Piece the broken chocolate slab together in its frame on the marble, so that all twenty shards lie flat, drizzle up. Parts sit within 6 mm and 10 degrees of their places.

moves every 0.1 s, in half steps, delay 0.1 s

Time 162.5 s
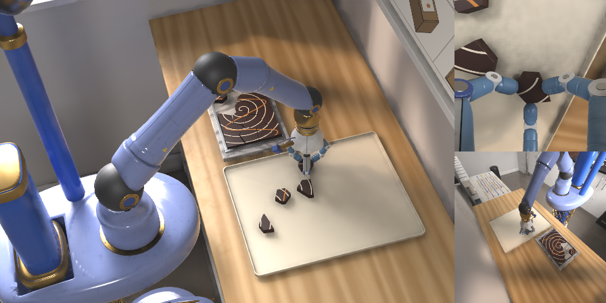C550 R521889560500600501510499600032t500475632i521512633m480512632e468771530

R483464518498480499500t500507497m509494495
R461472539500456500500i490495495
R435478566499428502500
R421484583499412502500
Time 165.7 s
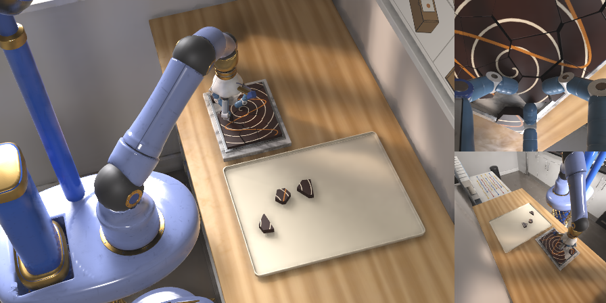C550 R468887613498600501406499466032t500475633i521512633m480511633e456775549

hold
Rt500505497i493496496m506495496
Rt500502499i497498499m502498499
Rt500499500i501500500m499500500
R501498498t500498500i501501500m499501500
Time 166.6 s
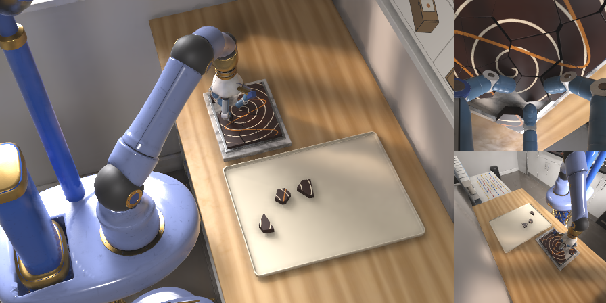C550 R468887613498600501406499466039t500471633i524514633m477513633e456774549

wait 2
R500498500
R500488500
R501478498500502500500
R509476486498512499500
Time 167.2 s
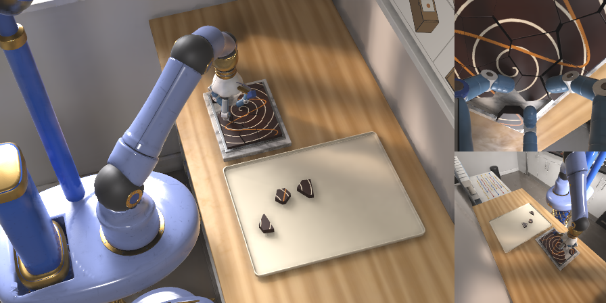C550 R468886613498600501406499466042t500471633i525515633m475514633e456774549

R522478467498528499500
R542482438500554500500
R557488414500578500500
R567492405498588499500
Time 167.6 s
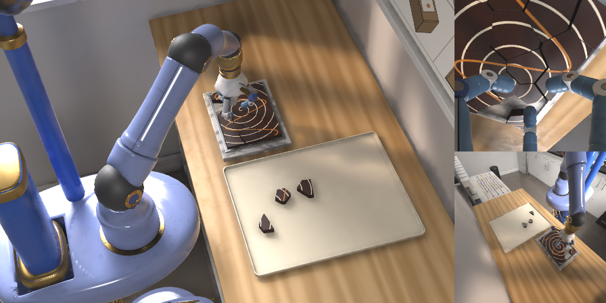C550 R473881605499600501401499489042t500471633i525515633m475514633e455768543

R567496403497590501500
R566500400497590501500
R566500402498588499500
R567498405498588499500
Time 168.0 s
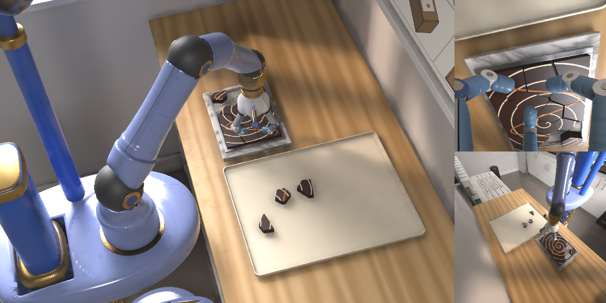C550 R488881584499600501416499554042t500470633i525515633m475514633e456762534

R567500403498590499500
R567502403498590499500
R566504402498588499500
R567506403498588499500
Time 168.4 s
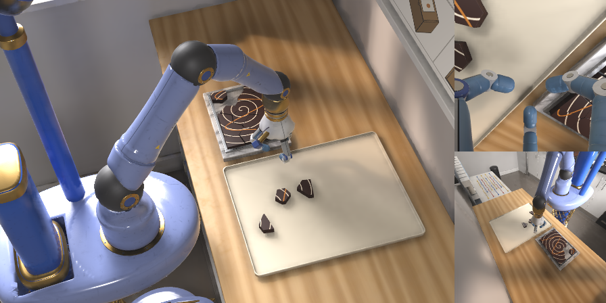C550 R503881563500600501470499595042t500470633i525515633m475514633e459760527

R564508408500584500500
R547510432501562498500
R530510457499538497500
R513506481498518499500
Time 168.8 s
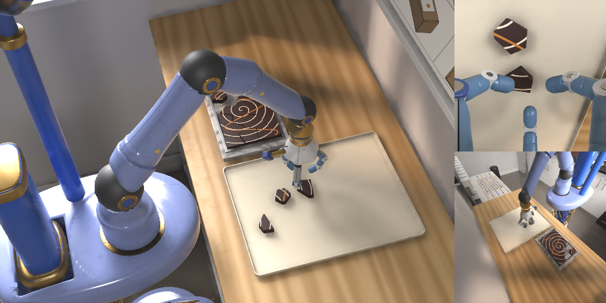C550 R517883544500600501529499596042t500470633i525515633m475514633e464762522

hold
hold
hold
R500514500
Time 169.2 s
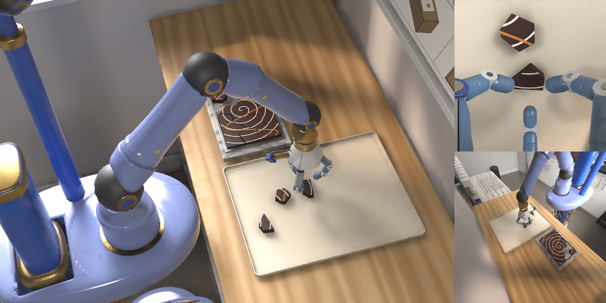C550 R519883542500600500537500593042t500470633i525515633m475514633e465763522

R500530500
R500532500e513516511
R500524500e509512510
R498518499e506510506
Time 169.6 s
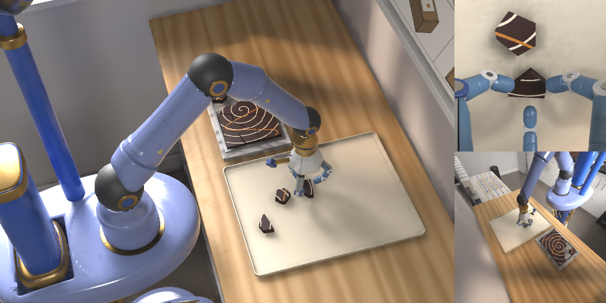C550 R519889542500600500537500593042t500470633i525515633m475514633e467765523

R500514500
hold
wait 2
Rt500507500i495497500m505497500
hold
